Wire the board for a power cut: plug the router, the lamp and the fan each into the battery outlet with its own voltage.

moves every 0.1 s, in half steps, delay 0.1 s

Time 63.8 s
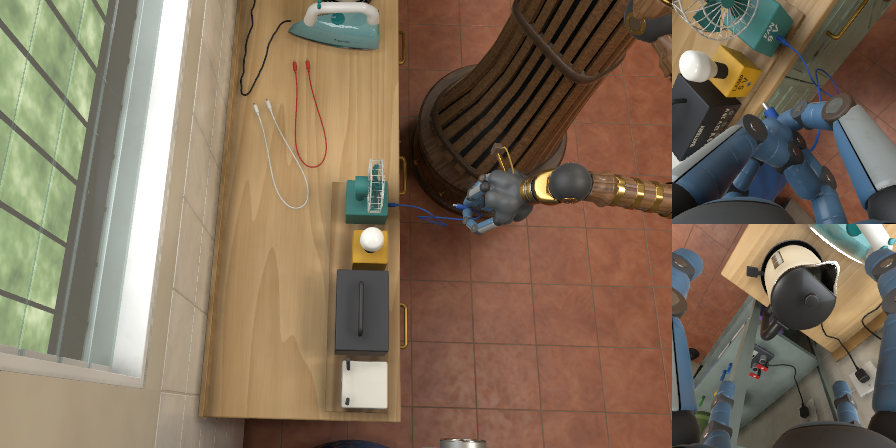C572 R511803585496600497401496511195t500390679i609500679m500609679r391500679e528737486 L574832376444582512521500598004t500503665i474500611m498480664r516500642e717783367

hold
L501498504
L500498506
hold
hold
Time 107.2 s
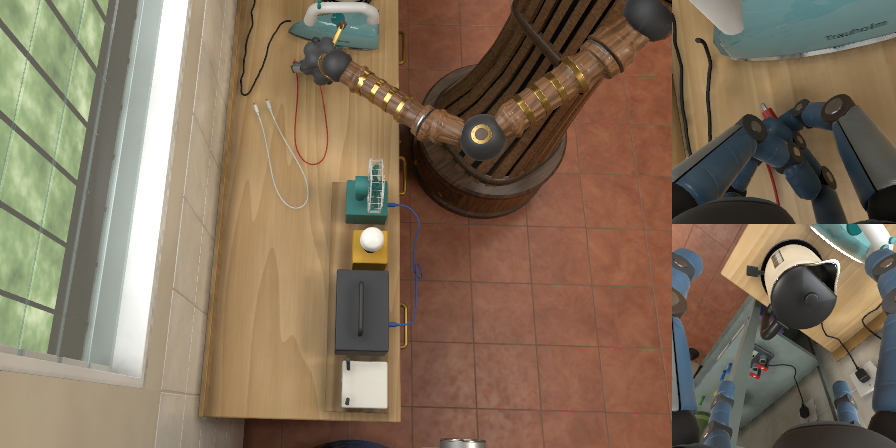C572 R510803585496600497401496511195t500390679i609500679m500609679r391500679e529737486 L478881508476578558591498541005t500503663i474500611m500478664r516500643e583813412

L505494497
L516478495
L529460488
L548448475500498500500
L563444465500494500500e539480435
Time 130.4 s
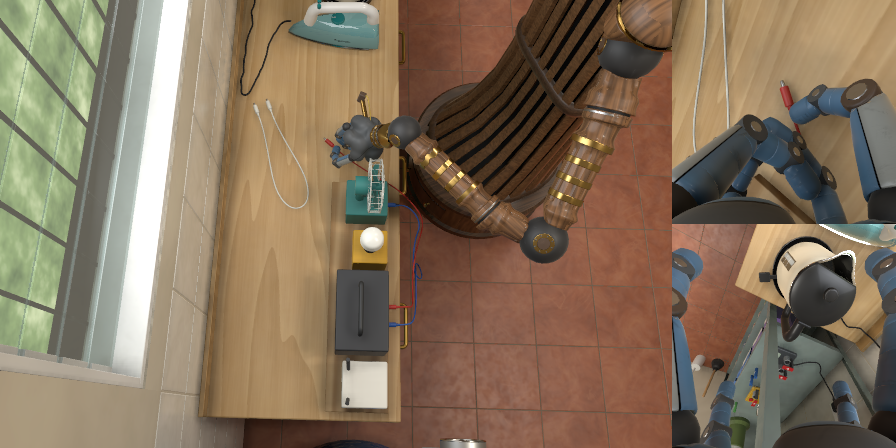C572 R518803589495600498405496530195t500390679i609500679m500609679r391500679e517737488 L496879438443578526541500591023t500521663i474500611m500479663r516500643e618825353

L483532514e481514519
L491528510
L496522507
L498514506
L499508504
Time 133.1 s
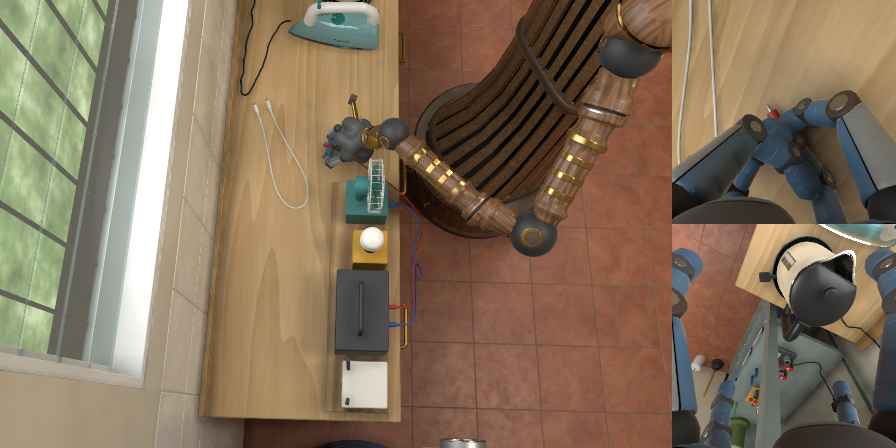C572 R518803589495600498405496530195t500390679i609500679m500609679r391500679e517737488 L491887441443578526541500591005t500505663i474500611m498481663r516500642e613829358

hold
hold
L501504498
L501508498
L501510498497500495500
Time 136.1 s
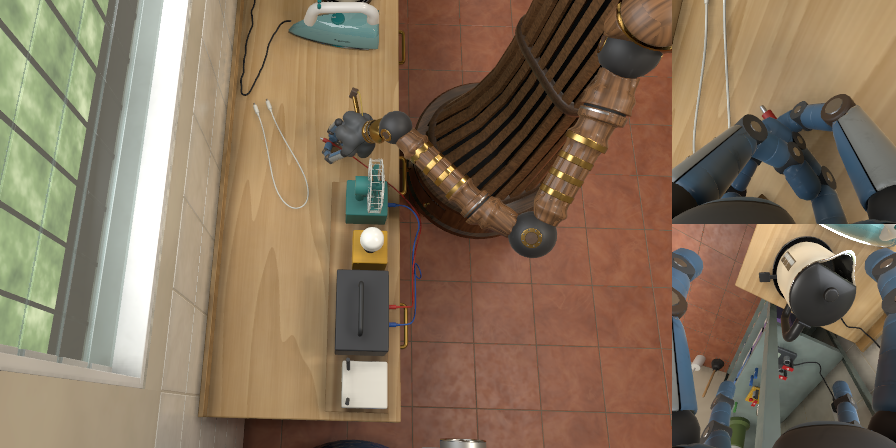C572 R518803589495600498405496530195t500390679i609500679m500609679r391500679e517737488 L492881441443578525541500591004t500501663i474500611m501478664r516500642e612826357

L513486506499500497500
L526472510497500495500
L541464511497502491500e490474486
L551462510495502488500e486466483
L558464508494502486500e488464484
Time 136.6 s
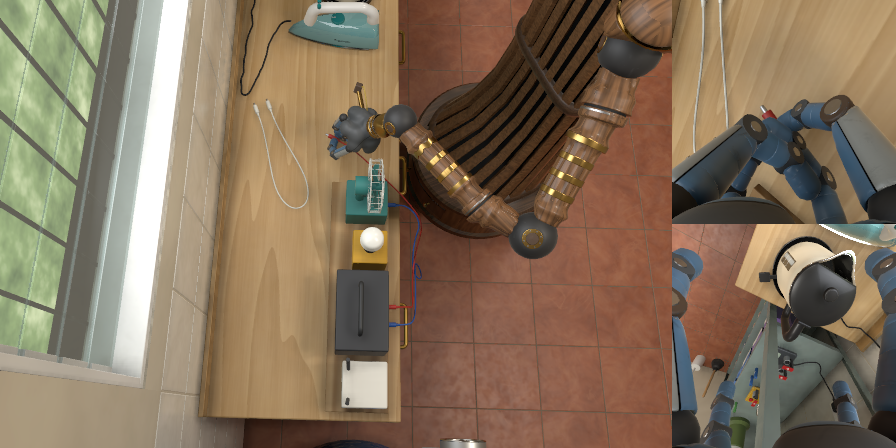C572 R518803589495600498405496530195t500390679i609500679m500609679r391500679e517737488 L497876443446581525542500591005t500502663i474500611m501478664r516500642e611824355

L564468503493504483500e490464484
L561476500492504485500e497468484
L553484498495502488500e500476487
L543490497497502491500
L532492498
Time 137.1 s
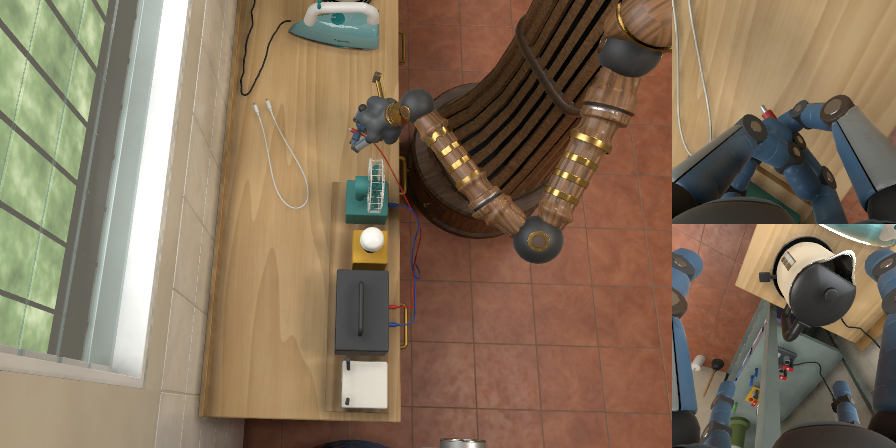C572 R518803589495600498405496530195t500390679i609500679m500609679r391500679e517737488 L513869443457588521544500590005t500502663i474500611m501477664r516500642e611816350

L517496499
L506498500499500497500
hold
L501498503
L506498502
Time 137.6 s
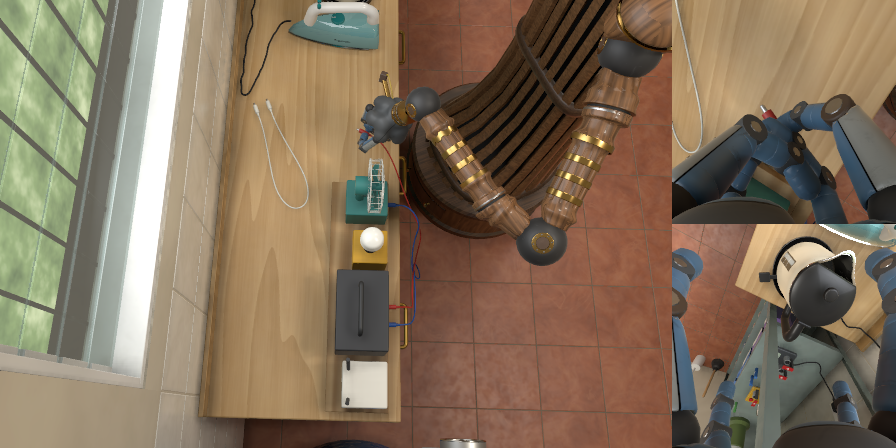C572 R518803589495600498405496530195t500390679i609500679m500609679r391500679e517737488 L517868443459589520544500590004t500501663i474500611m501477664r516500642e612814349

L525496495
L547494485
L567490473e563492474
L579488464e579486468
L580484452e595480465
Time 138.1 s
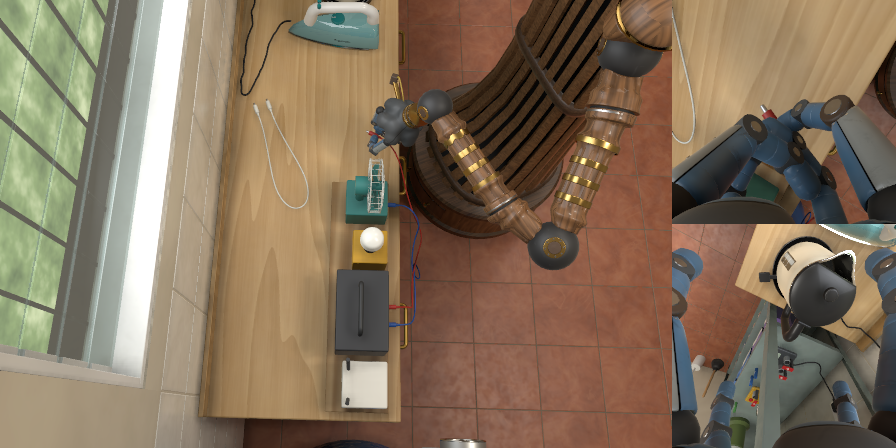C572 R518803589495600498405496530195t500390679i609500679m500609679r391500679e517737488 L526867440459589520544500590005t500502663i474500611m501477664r516500642e621814346

L579482443e603474467
L570478432e606464471
L558474422e607454473
L546470414501498498500e603452480
L535468410500494500500e598454487
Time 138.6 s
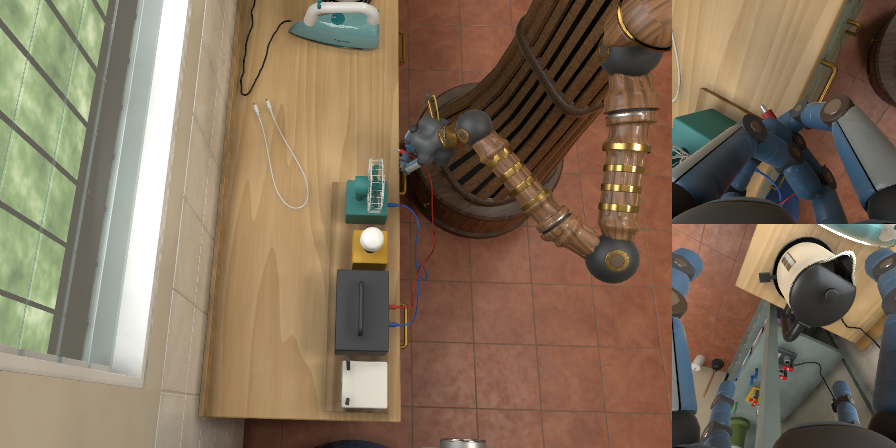C572 R518803589495600498405496530195t500390679i609500679m500609679r391500679e517737488 L546862423459589520544500590005t500502663i474500611m501477664r516500642e650806338

L526468410500490500500e588456492
L521468408500490500500e578458498
L519468407500490500500e573462502
L519468405500488500500e572466506
L521470408499486502500e566470510
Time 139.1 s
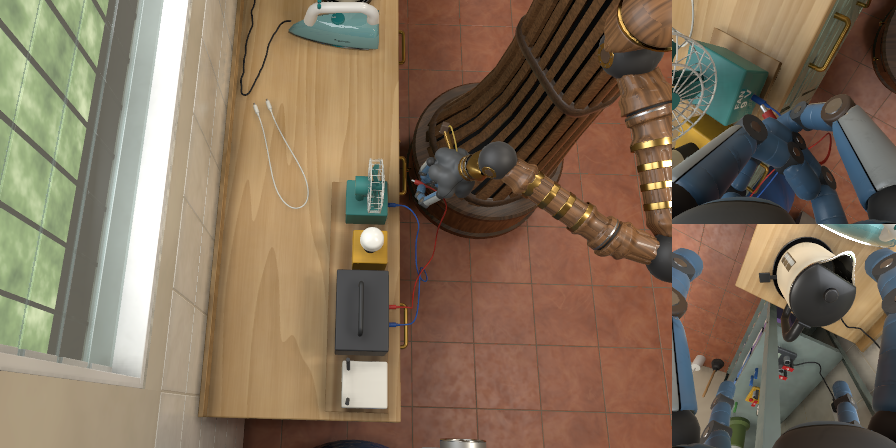C572 R518803588495600498405496530195t500390679i609500679m500609679r391500679e517737488 L553853397457588517537500593004t500501662i474500611m501477664r516500642e676795337

L521472408499486502500e562472511
L521472408499486502500e555478513
L519470405499486502500e548480513
L519472405499486502500e542482513
L521474408499486502500e540482513
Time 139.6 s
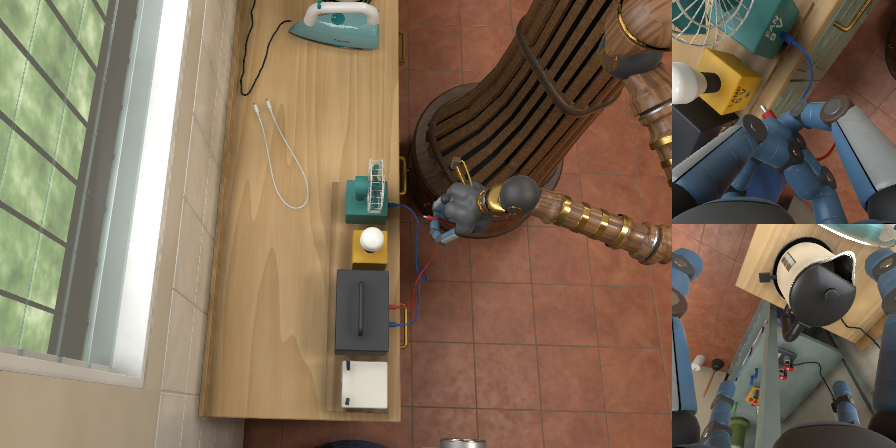C572 R518803588495600498405496530195t500390679i609500679m500609679r391500679e517737488 L559845371453588512524500597005t500502663i474500611m501477664r516500642e693787340

L519474407499486502500e534484511
L519476405499486502500e524488510
L516482404499486502500e518494508
L512492403499486502500e507500504
L508502402499486502500e504502501
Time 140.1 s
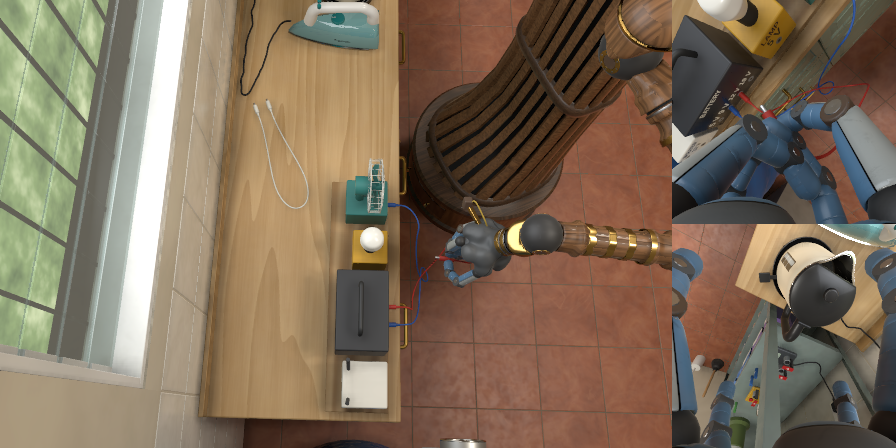C572 R518803588495600498405496530195t500390679i609500679m500609679r391500679e517737488 L564839344451587506512499599005t500502663i474500611m501477665r516500642e703784344

L503512404497488501500
L498522407497488501500
L493534410497488501500
L487544414497492501500e469524490
L481552421497494501500e460524487
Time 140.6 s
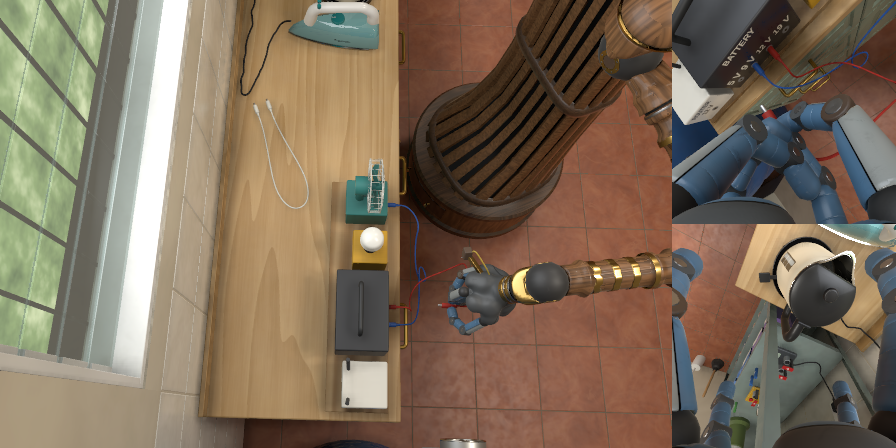C572 R518803588495600498405496530195t500390679i609500679m500609679r391500679e517737488 L564844316449586501500499600004t500501662i474500611m501477665r516500642e701788344

L478556424e456528488
L473558426e444526484
L468558429
L465556432
L464550442
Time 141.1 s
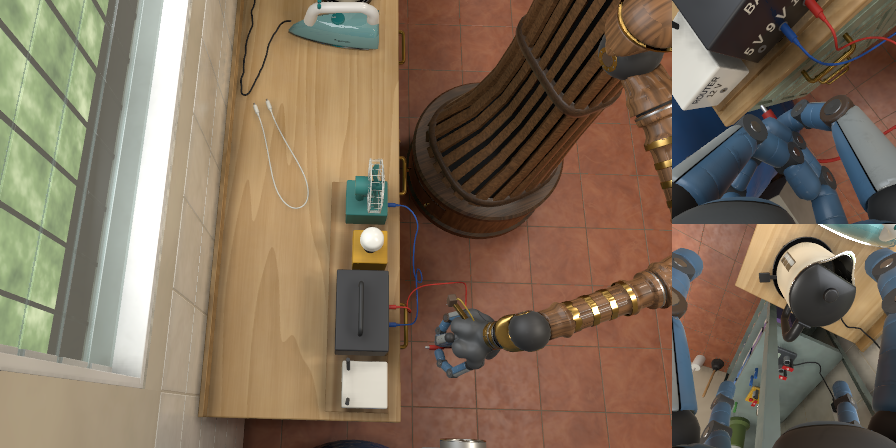C572 R518803588495600498405496530195t500390679i609500679m500609679r391500679e517737488 L557860294449586500498499600005t500502663i474500611m501477664r516500642e688795340

L466542456
L470532469
L475522480e458506493
L487510489
L496500499
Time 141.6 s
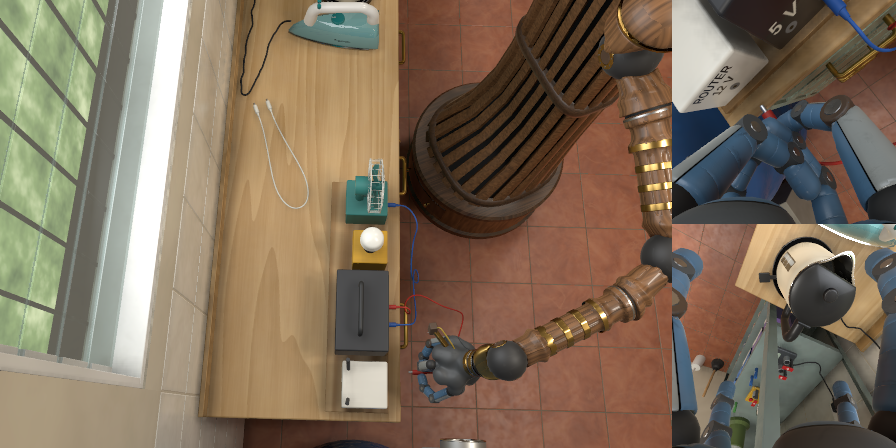C572 R518803588495600498405496530195t500390679i609500679m500609679r391500679e517737488 L549872282449586500498499600005t500502663i474500611m501477665r516500642e674800338

hold
hold
hold
hold
L499496504
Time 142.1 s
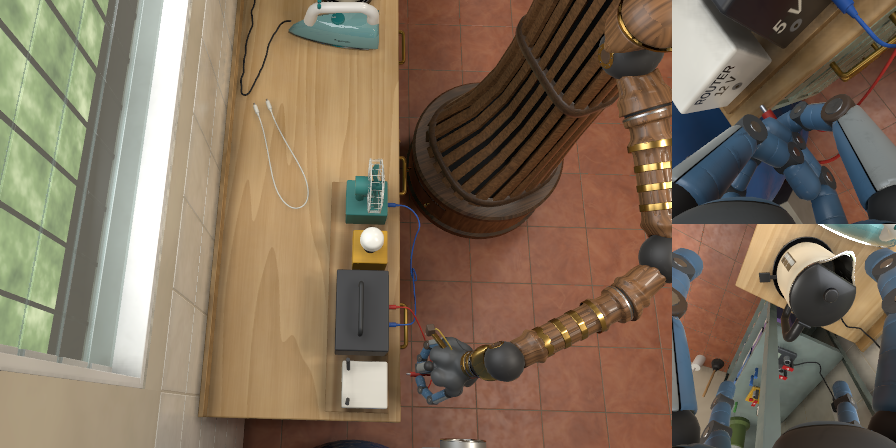C572 R518803588495600498405496530195t500390679i609500679m500609679r391500679e517737488 L548872281449586499498500600004t500501662i474500611m501477665r516500642e673800337

hold
hold
hold
hold
hold
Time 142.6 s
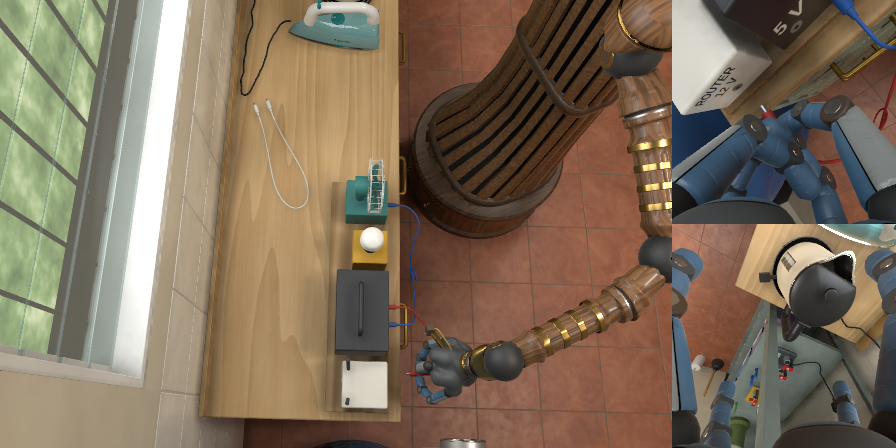C572 R518803588495600498405496530195t500390679i609500679m500609679r391500679e517737488 L548872281449586499498500600005t500502663i474500611m501477664r516500642e673800337

hold
hold
hold
hold
hold
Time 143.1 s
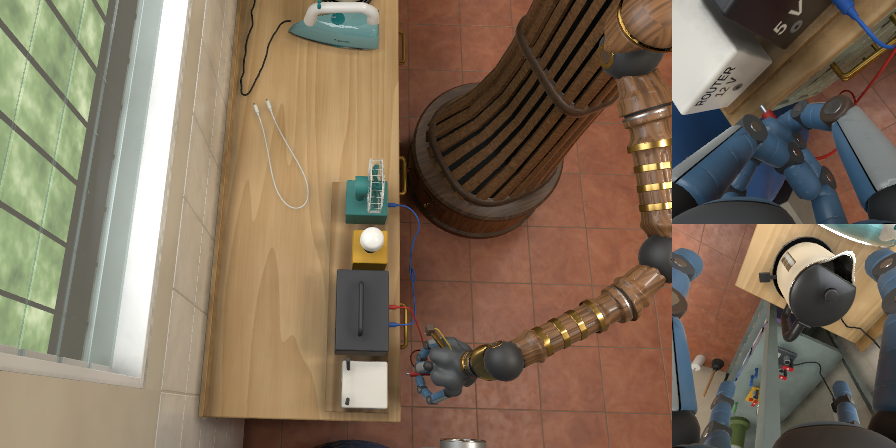C572 R518803588495600498405496530195t500390679i609500679m500609679r391500679e517737488 L548872281449586499498500600005t500502663i474500611m501477665r516500642e673800337

hold
hold
hold
hold
hold
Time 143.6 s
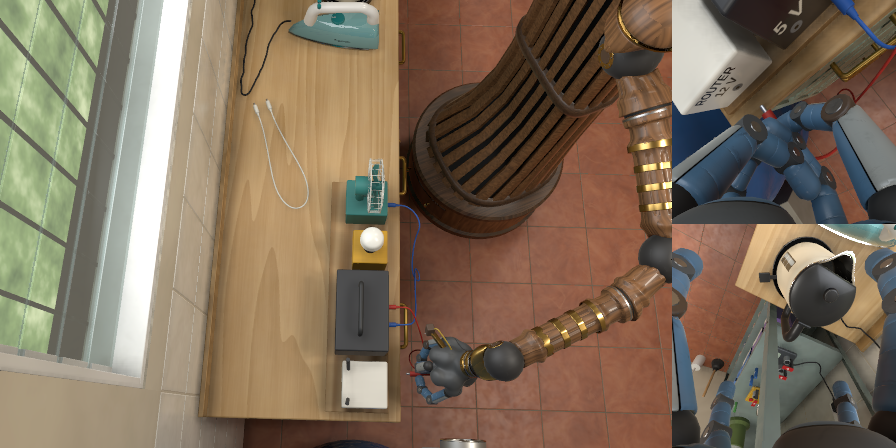C572 R518803588495600498405496530195t500390679i609500679m500609679r391500679e517737488 L548872281449586499498500600004t500501662i474500611m501477665r516500642e673800337

hold
hold
hold
hold
hold
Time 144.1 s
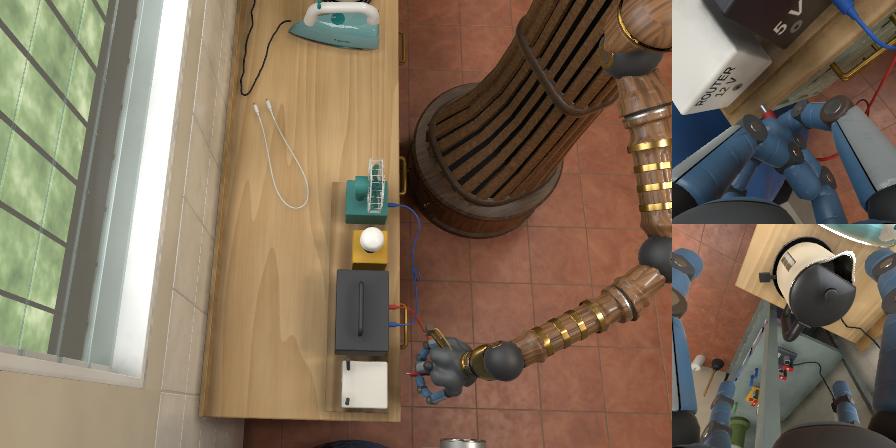C572 R518803588495600498405496530195t500390679i609500679m500609679r391500679e517737488 L548872281449586499498500600005t500502663i474500611m501477664r516500642e673800337

hold
hold
hold
hold
hold
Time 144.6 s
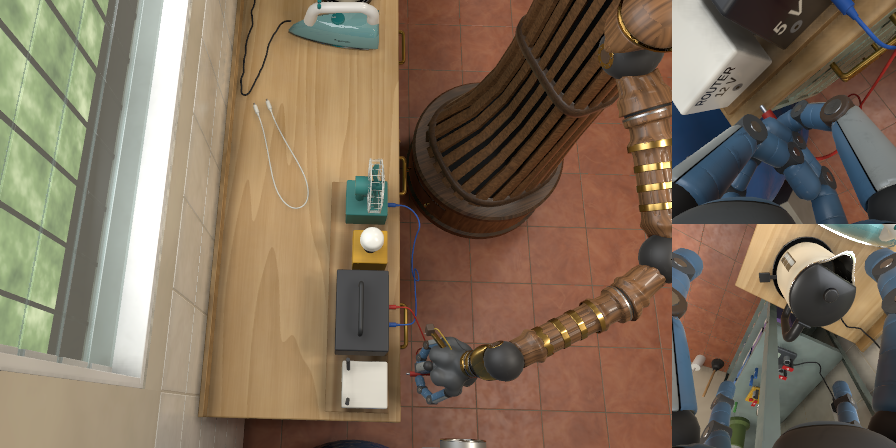C572 R518803588495600498405496530195t500390679i609500679m500609679r391500679e517737488 L548872281449586499498500600005t500502663i474500611m501477665r516500642e673800337

hold
hold
hold
hold
hold
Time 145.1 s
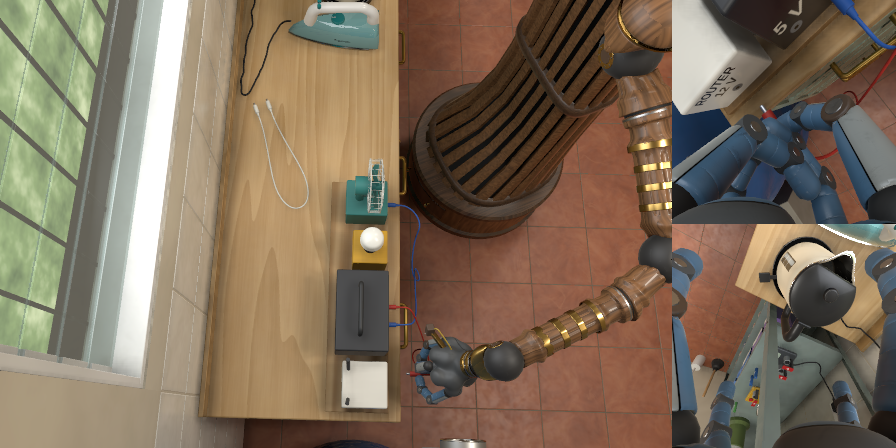C572 R518803588495600498405496530195t500390679i609500679m500609679r391500679e517737488 L548872281449586499498500600004t500501662i474500611m501477665r516500642e673800337

hold
hold
hold
hold
hold
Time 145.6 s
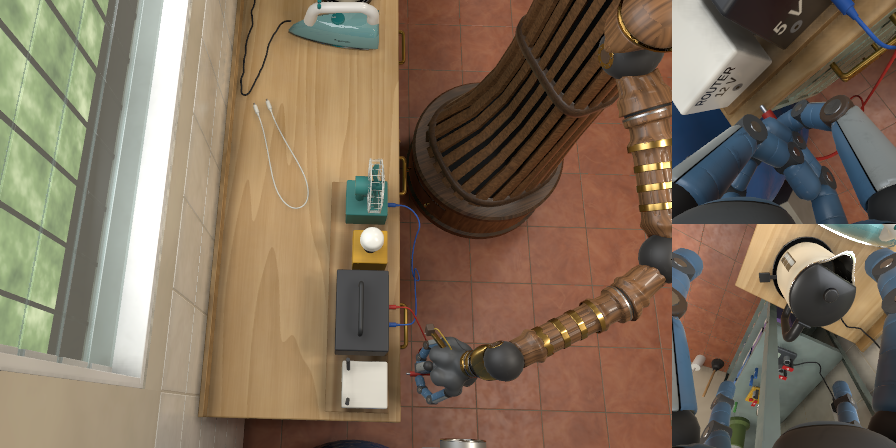C572 R518803588495600498405496530195t500390679i609500679m500609679r391500679e517737488 L548872281449586499498500600005t500502663i474500611m501477664r516500642e673800337

hold
hold
hold
hold
hold
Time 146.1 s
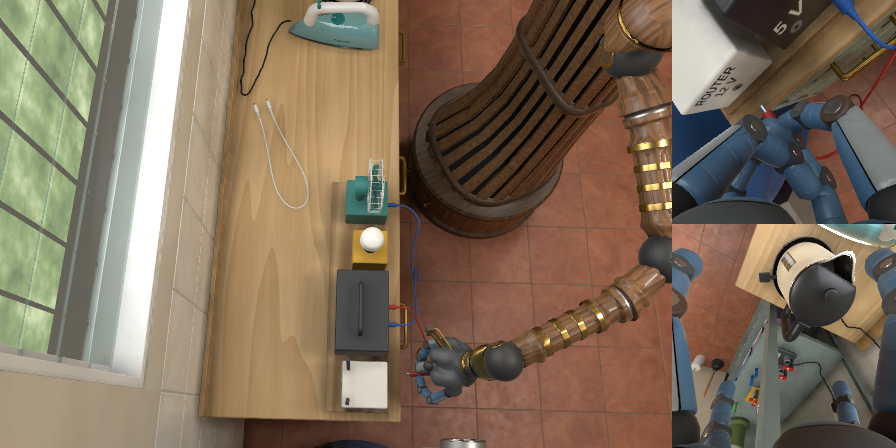C572 R518803588495600498405496530195t500390679i609500679m500609679r391500679e517737488 L548872281449586499498500600005t500502663i474500611m501477665r516500642e673800337

L493502496
L487510488
L481518481
L475520480
L474518481
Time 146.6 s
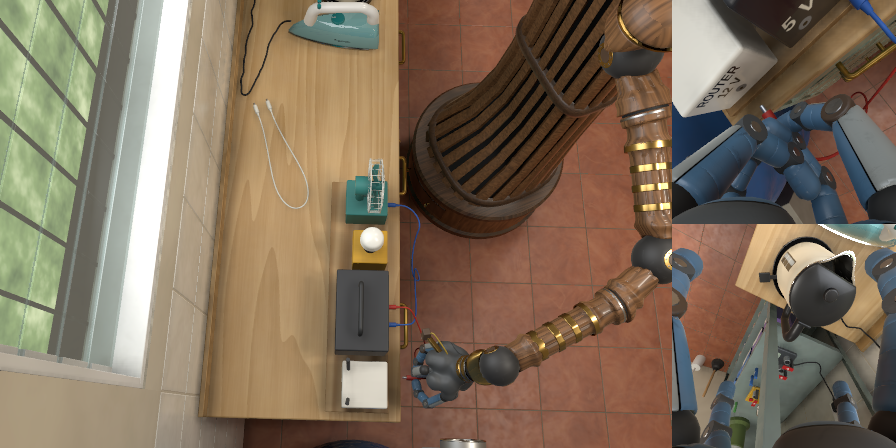C572 R518803588495600498405496530195t500390679i609500679m500609679r391500679e517737488 L545874278449586499498500600004t500501662i474500611m501477665r516500642e668801337

L476516484
L480510490500498500500
L484504497
L487500500
L493498502497500501500
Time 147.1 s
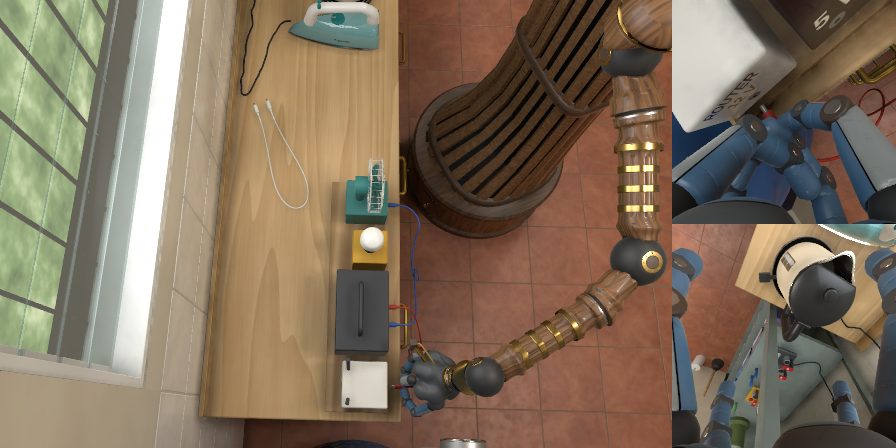C572 R518803588495600498405496530195t500390679i609500679m500609679r391500679e517737488 L539879274449586500498499600005t500502663i474500611m501477664r516500642e659803337

hold
hold
L501496503
Le490494497
hold
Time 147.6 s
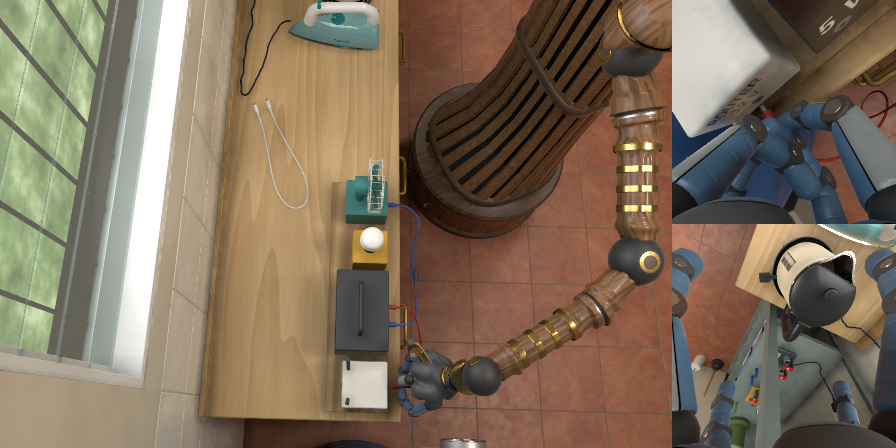C572 R518803588495600498405496530195t500390679i609500679m500609679r391500679e517737488 L538879274448586499498500600005t500501663i474500611m501477665r516500642e658803337

hold
L497496503501500498500
L492494504500500494500
L492494504
L494496505
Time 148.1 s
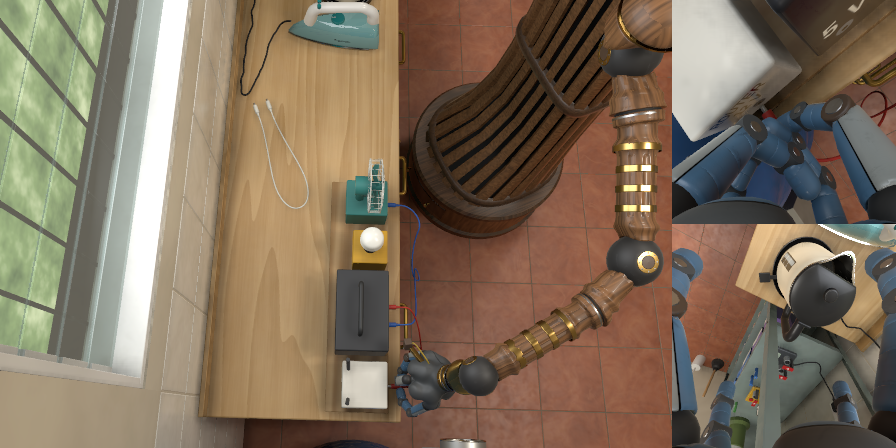C572 R518803588495600498405496530195t500390679i609500679m500609679r391500679e517737488 L537879274451587499498500600004t500501662i474500611m501477665r516500642e656801336

hold
L497498501
L497498503
L494496505
hold
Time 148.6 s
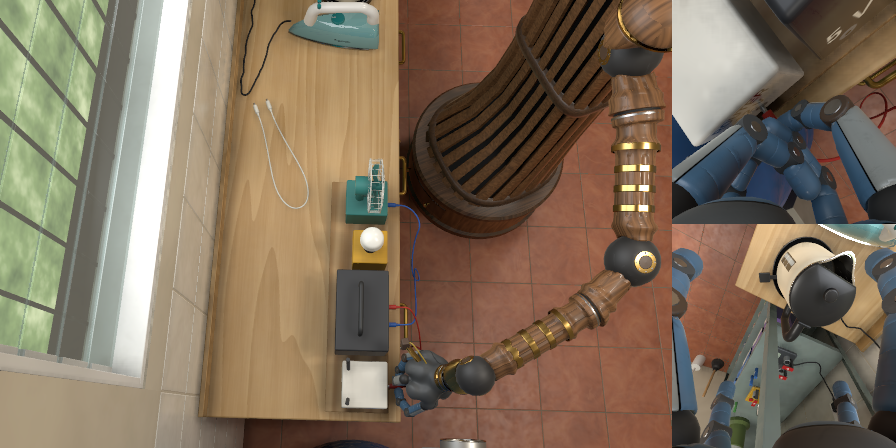C572 R518803588495600498405496530195t500390679i609500679m500609679r391500679e517737488 L536879274451587499498500600005t500502662i474500611m501477665r516500642e655801336

L497496503
L497498503
hold
hold
hold
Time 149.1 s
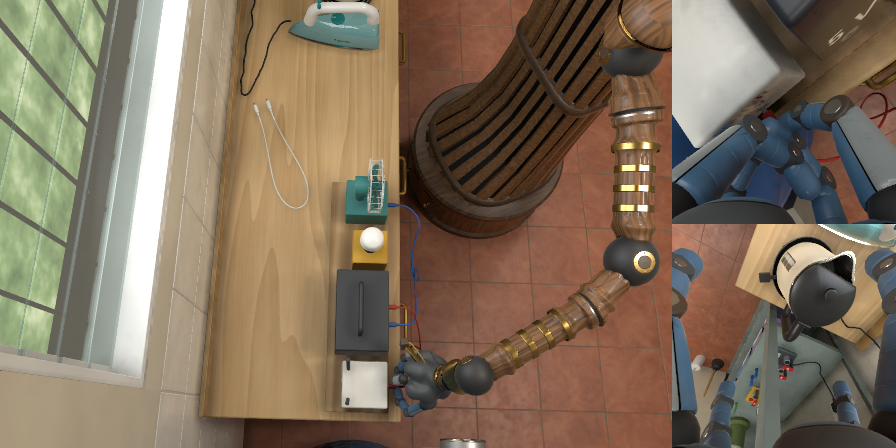C572 R518803588495600498405496530195t500390679i609500679m500609679r391500679e517737488 L535879274451587499497500600005t500501662i474500611m501477665r516500642e654801336

hold
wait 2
L495496503
L492496504
L490496505
L488498505
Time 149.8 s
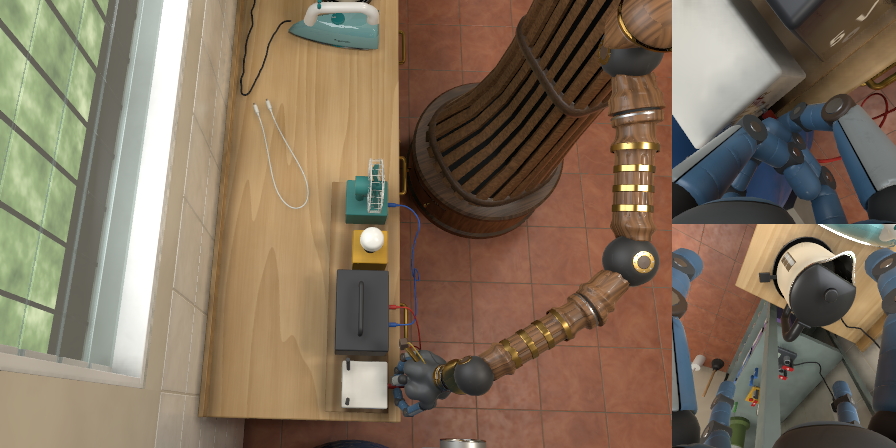C572 R518803588495600498405496530195t500390679i609500679m500609679r391500679e517737488 L535879274451587499497500600005t500501662i474500610m500477665r516500642e654801336

L486498504
L486496504
hold
hold
hold
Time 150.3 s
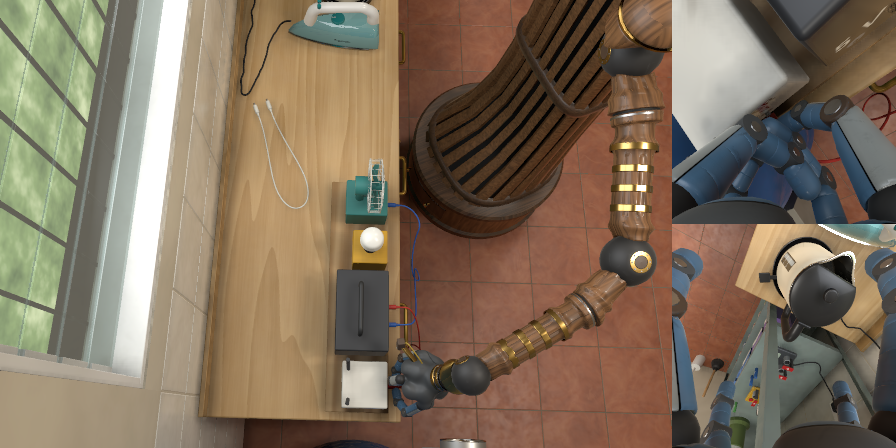C572 R518803588495600498405496530195t500390679i609500679m500609679r391500679e517737488 L534879274451587499497500600005t500501661i474500610m497477665r516500642e652801336

hold
L499498504
L503496503
hold
hold
Lt500512511m500497498
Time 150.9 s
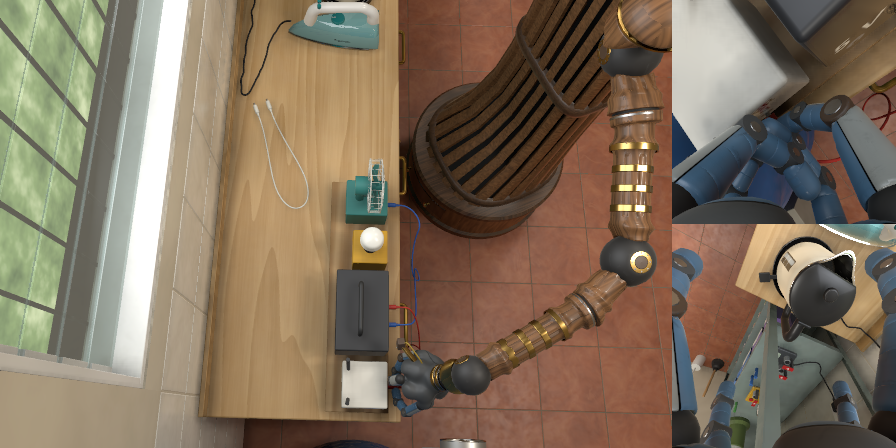C572 R518803589495600498405496530195t500390679i609500679m500609679r391500679e517737488 L534879274451587499497500600004t500500661i474500610m497476665r516499642e652801336

Lt500512506m500495499
Lt500509503m502490504
Lt500510503m502496504
Lt500509503m502506501
Lt500504500m501506501
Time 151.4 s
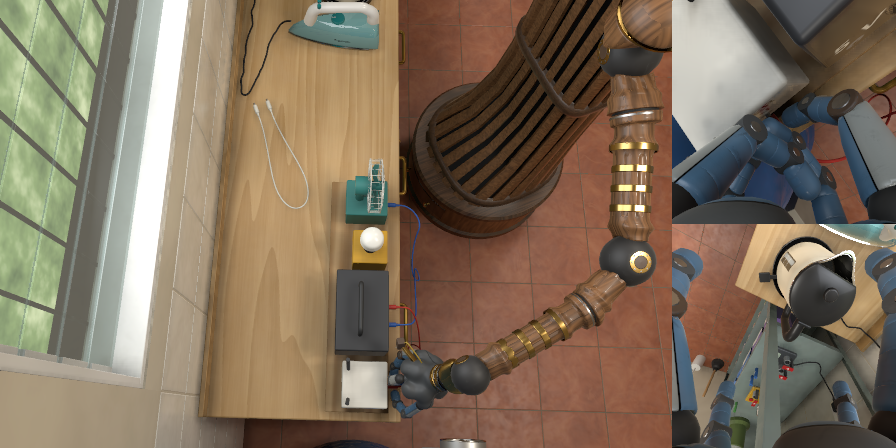C572 R518803589495600498405496530195t500390679i609500679m500609679r391500679e517737488 L533879274451587499498500600023t500513668i474500610m499470667r516500642e652801336

Lt500500499m500506501
Lt500498498m500506501
Lt500498498
Lt500498498m500506501
L501498504t500498497m500506500
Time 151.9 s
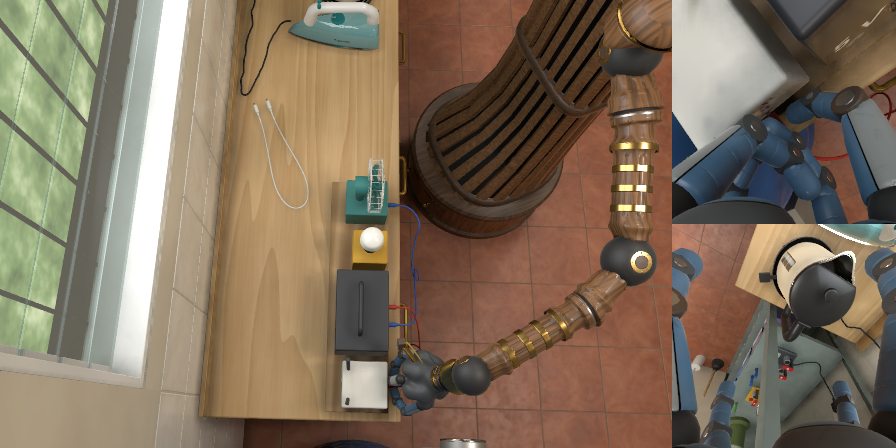C572 R518803588495600498405496530195t500390679i609500679m500609679r391500679e517737488 L534879274451587499498500600018t500516667i474500610m500478669r516500642e653801336

Lt500499498m500506500
Lm500504501
Lm500501502
L499498504m500497503
L499496502m500493504
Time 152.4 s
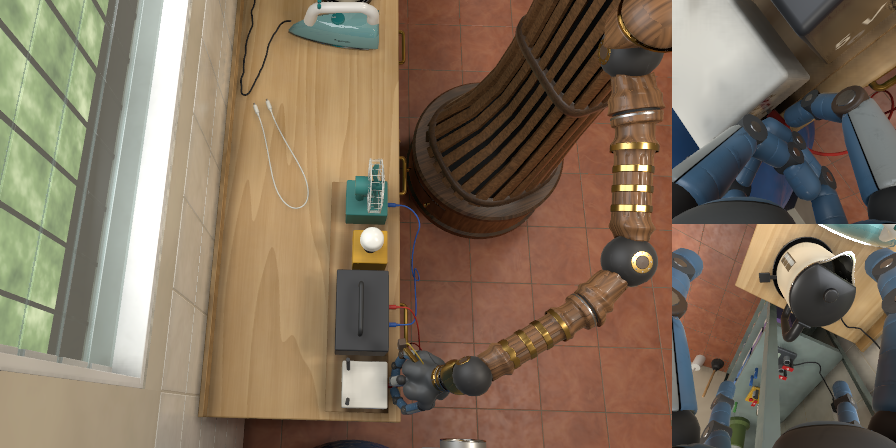C572 R518803588495600498405496530195t500390679i609500679m500609679r391500679e517737488 L534878274451587498497500600014t500514665i474500610m500480672r516500642e653801336

L503496499497498501500m500489505
L511496497488494505500t500500501m500488505
L520498498481490507500m500495503e547502502
L523498501476486509500t500500501m500500502
L522498505474486511500t500500501
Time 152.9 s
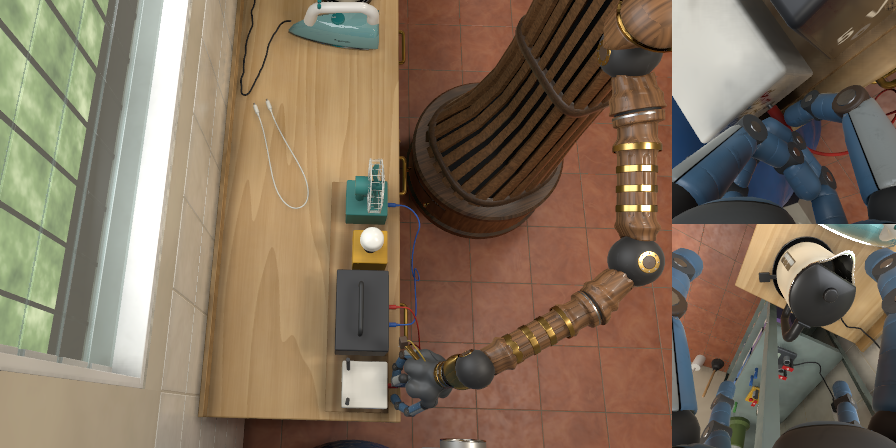C572 R518803588495600498405496530195t500390679i609500679m500609679r391500679e517737488 L536878273449585490493508599027t500514666i474500610m500467678r516500642e659801336

L518502508474486511500t500500501m500502500
L510502507478490510500t500500502
L505500506486494506500
Lt500501502m500501500
Lt500501502
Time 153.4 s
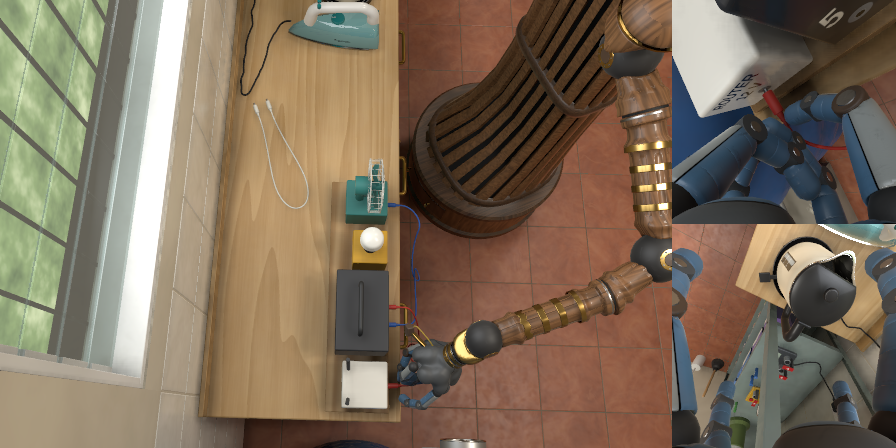C572 R518803588495600498405496530195t500390679i609500679m500609679r391500679e517737488 L539879273445577467481527595025t500515668i474500610m500470679r516500642e671805339

Lt500502502
Lt500501500
Lt500500499
hold
Lt500490496m500506500
hold
